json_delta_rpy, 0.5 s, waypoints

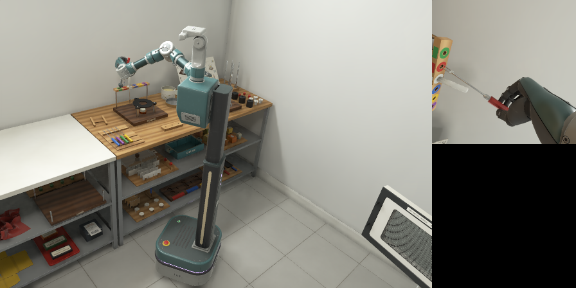R 704 -445 1170, -9 -99 -15, 99 -11 12, 11, tips 15 32 125, 21 59 126, 4 59 125, -12 57 122, -28 55 110. Base. Camera -475 1652 2037, 19 -83 -52, -95 -29 11

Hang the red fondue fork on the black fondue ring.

{"arm": {"position": {"x": 21.5, "y": -24.8, "z": -2.0}, "rotation": {"roll": -3.4, "pitch": 5.4, "yaw": 5.9}, "grip": 0.00, "thumb": {"thumb_x": 0.1, "thumb_y": 8.9, "thumb_z": -2.2}, "index": {"index_x": -0.3, "index_y": -5.2, "index_z": -1.5}, "middle": {"middle_x": 0.4, "middle_y": -1.5, "middle_z": -0.2}, "ring": {"ring_x": -0.2, "ring_y": -1.6, "ring_z": -0.4}, "little": {"little_x": 0.1, "little_y": 0.7, "little_z": 0.0}}}
